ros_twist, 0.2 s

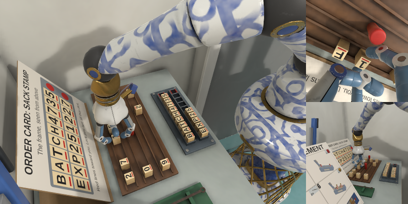R 571 -143 41, 1 -1 -100, 4 100 -1, 36, tips 0 29 102, 21 12 146, -21 12 146. Base. Camera 627 233 568, -29 -62 -73, -91 42 1

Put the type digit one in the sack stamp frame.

twist: {linear: {x: 0.000, y: 0.000, z: 0.000}, angular: {x: 0.00, y: 0.00, z: 0.00}}
gripper: {position: 0.031}
thumb: {thumb_x: 0.000, thumb_y: 0.000, thumb_z: 0.000}
index: {index_x: -0.028, index_y: -0.017, index_z: -0.001}
middle: {middle_x: 0.025, middle_y: -0.016, middle_z: 0.000}
cmd_vel: {linear: {x: 0.000, y: 0.000}, angular: {z: 0.00}}
